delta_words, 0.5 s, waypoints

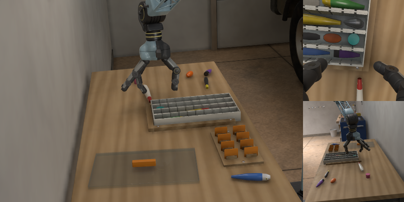R -22 627 1644, 1 99 -16, -100 -1 -10, 92, tips 0 -64 176, 30 124 157, 0 51 178, -30 122 159. Camera 723, -3 38 92, 100 7 0

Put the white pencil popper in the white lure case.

R left 20 away 54 tipaway 0 close 36t500517500i500499501m500478500r500503497
